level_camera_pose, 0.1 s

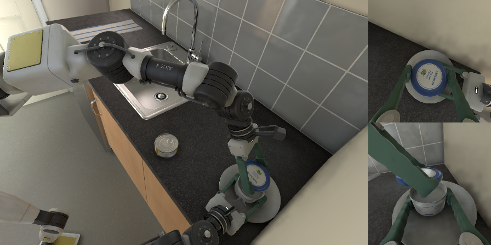R 266 611 283, 72 24 65, 67 0 -74, 85. L 267 544 296, 45 84 -32, -58 0 -81, 99. Camera 637, 7 74 67, 100 -9 0
R566653321572524565567500426085 L567636324545584468442500419099

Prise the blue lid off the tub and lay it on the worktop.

R566652320572524565567500426108 L563634335542586470443500418088
